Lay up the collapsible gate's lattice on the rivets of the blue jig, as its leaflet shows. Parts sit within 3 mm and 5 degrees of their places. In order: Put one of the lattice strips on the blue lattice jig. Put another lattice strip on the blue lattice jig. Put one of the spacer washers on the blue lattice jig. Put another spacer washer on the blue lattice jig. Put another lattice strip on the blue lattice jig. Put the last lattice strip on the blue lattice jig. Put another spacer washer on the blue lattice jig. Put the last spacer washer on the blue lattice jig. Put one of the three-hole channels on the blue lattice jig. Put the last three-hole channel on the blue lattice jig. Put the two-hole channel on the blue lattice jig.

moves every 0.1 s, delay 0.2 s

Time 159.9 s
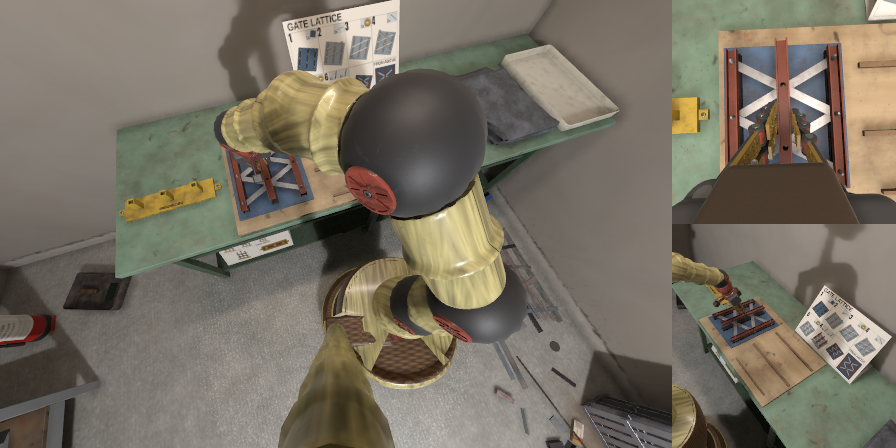C569 R443658361487591539595500532022e519538277

hold
R501498499
R502499499
R502501500499501501500
R502503500
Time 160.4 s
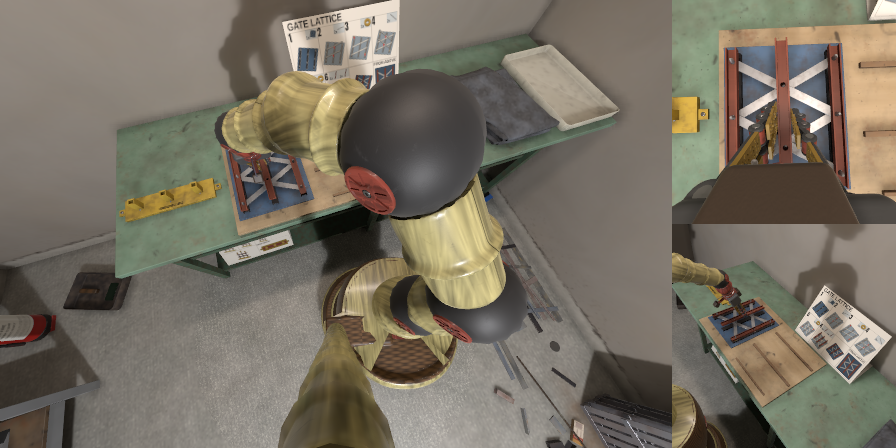C569 R442658361487591539595500532022e519538277

R501503500
R501503499
R501503499
R501503499
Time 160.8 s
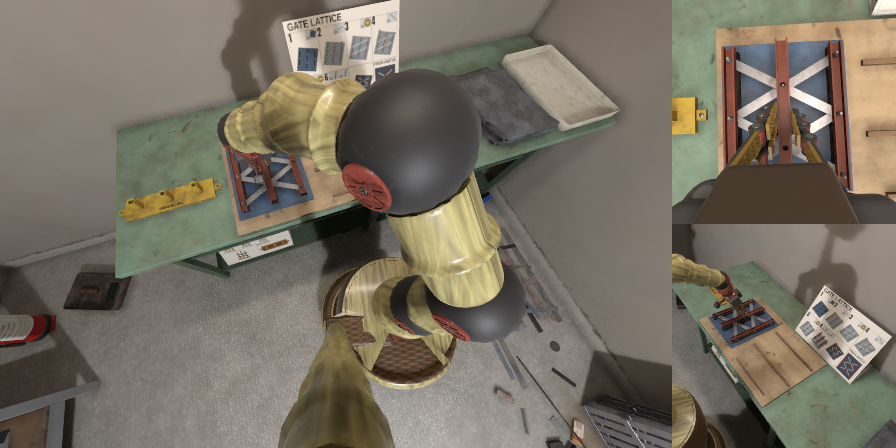C569 R443660362487592538595501531022e519539278

R501503499
R501503499
R501503499
hold
